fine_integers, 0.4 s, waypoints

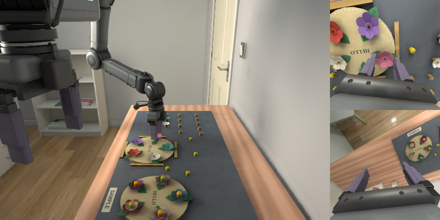R 326 -430 374, 0 0 -100, 0 100 0, 94. L 269 191 53, 0 0 -100, 5 100 0, 49. Base. Camera 580 -662 530, -28 89 -37, 96 29 -1
32571,-42978,37366,8,31413,-1,9400,26938,19050,5284,-794,-31371,6,4855,0,0,0

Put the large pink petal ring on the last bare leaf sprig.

32544,-42958,37353,6,31416,-1,9400,26938,19051,4054,-843,-31374,-15,4835,-6,12,1
